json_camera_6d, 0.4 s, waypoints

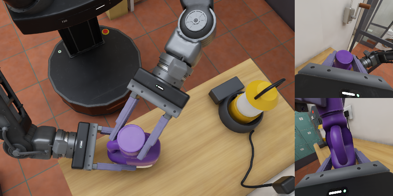R -40 138 609, 96 15 24, -5 93 -37, 73. L -37 91 469, -50 86 12, -84 -52 18, 57. Camera 687, 3 -37 -93
{"right": {"position": [-0.040, 0.138, 0.609], "rotation": [0.281, -0.338, -0.898, -0.053, 0.929, -0.366], "gripper": 0.073}, "left": {"position": [-0.037, 0.091, 0.469], "rotation": [-0.218, 0.005, -0.976, -0.837, -0.516, 0.184], "gripper": 0.057}}

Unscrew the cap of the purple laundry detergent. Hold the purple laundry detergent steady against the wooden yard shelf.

{"right": {"position": [-0.039, 0.138, 0.611], "rotation": [0.287, -0.336, -0.897, -0.054, 0.929, -0.365], "gripper": 0.063}, "left": {"position": [-0.037, 0.093, 0.468], "rotation": [-0.045, 0.072, -0.996, -0.988, -0.152, 0.034], "gripper": 0.047}}
